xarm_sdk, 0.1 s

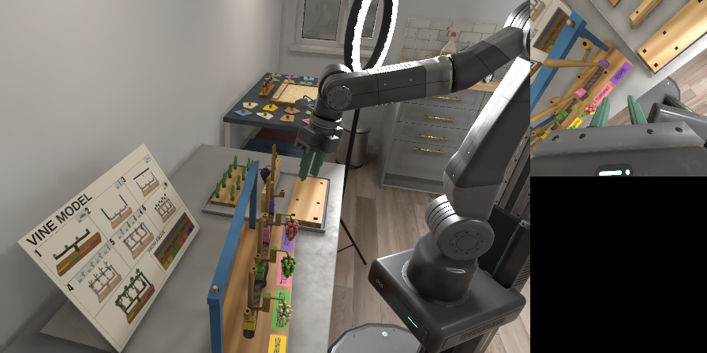R 347 -220 263, 14 -6 -99, -94 -31 -12, 32. Base. Camera 742 434 692, -34 -79 -51, -93 37 4
arm.set_servo_cartesian([347.0, -220.0, 263.0, -173.3, -5.8, -72.3])
arm.set_gripper_position(247)
base.move(0.0, 0.0, 0.0)

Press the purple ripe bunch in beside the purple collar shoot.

arm.set_servo_cartesian([329.7, -262.4, 256.9, -175.5, -1.4, -91.1])
base.move(-0.2, -0.1, 0.0)
